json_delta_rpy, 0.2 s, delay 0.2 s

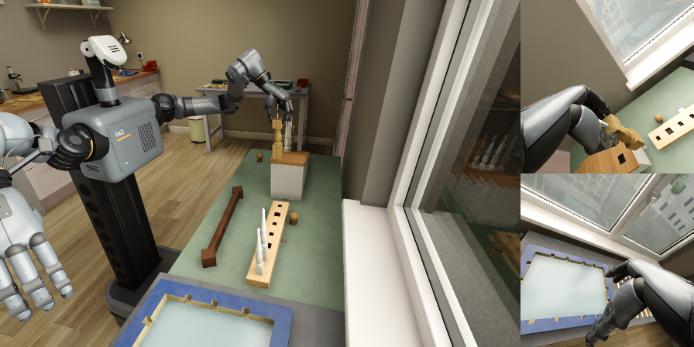R 472 -546 383, 1 0 -100, 91 -42 0, 96, tips 17 -13 122, 29 106 123, 6 107 125, -18 107 121. L 609 217 391, 0 -1 -100, -100 -9 0, 30, tips 17 -22 123, 25 -68 125, 6 -68 125, -13 -42 57. Base. Camera 872 -682 703, -30 81 -50, 94 34 -2

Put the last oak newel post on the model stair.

{"left": {"position": {"x": -4.9, "y": 25.8, "z": -4.2}, "grip": 0.15}}
